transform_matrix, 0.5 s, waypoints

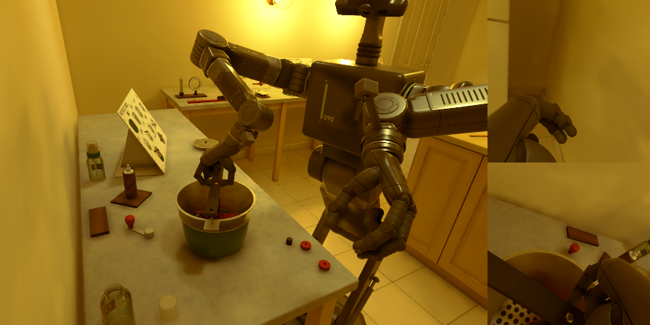R 437 -127 175, -1 4 -100, 72 -69 -4, 13, tips 17 27 107, 18 65 108, 6 45 63, -10 42 56, -22 41 51. L 533 294 331, 74 -20 -64, -26 -97 0, 44, tips 15 -17 124, 24 -76 125, 6 -77 125, -10 -40 66, -22 -40 59. Base. Camera 866 433 584, -62 -66 -43, -74 67 5
right matrix: 0.691 0.723 -0.014 0.437 0.723 -0.690 0.043 -0.127 0.022 -0.039 -0.999 0.175; gripper: 0.013; thumb: 0.017 0.027 0.107; index: 0.018 0.065 0.108; middle: 0.006 0.045 0.063; ring: -0.010 0.042 0.056; little: -0.022 0.041 0.051
left matrix: 0.619 -0.256 0.742 0.533 -0.162 -0.967 -0.198 0.294 0.768 0.002 -0.640 0.331; gripper: 0.044; thumb: 0.015 -0.017 0.124; index: 0.024 -0.076 0.125; middle: 0.006 -0.077 0.125; ring: -0.010 -0.040 0.066; little: -0.022 -0.040 0.059
base: 0.000 0.000 0.000

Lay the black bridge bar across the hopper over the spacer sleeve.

right matrix: 0.692 0.722 -0.014 0.438 0.722 -0.691 0.043 -0.129 0.022 -0.040 -0.999 0.156; gripper: 0.000; thumb: 0.017 0.033 0.104; index: 0.019 0.056 0.105; middle: 0.006 0.045 0.062; ring: -0.011 0.042 0.056; little: -0.021 0.041 0.051
left matrix: 0.620 -0.256 0.742 0.533 -0.163 -0.967 -0.198 0.294 0.768 0.002 -0.641 0.331; little: -0.021 -0.040 0.058
